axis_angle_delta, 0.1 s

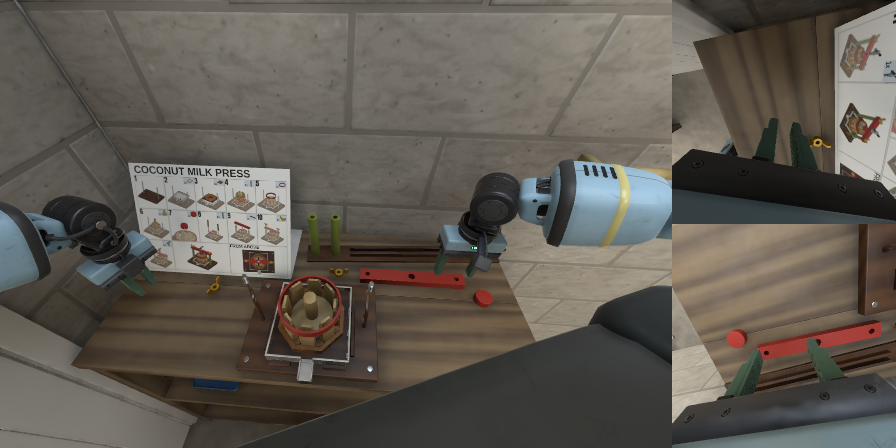R 397 -376 131, 0 1 -100, 34 94 1, 62. L 563 308 110, 0 1 -100, 73 -68 -1, 18. Base. Head -16 45. Camera 144 -22 618, 68 -19 -71, -27 -96 0

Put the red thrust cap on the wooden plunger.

right position: -1.9 -5.6 -1.3; rotation: -0.93 0.13 -0.33 0.2
left position: 0.0 0.0 -0.1; rotation: 0.34 0.93 -0.16 0.1
